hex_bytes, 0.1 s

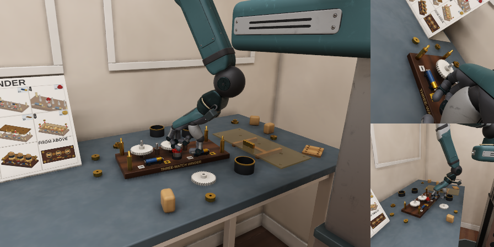R 2 308 688, 1 100 0, -87 0 49, 15, tips 17 26 106, 17 68 108, 6 44 74. Base. Camera 385, 0 31 95, 100 -1 0

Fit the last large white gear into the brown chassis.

78074584B804815885D88800800800800800800800800800800800800
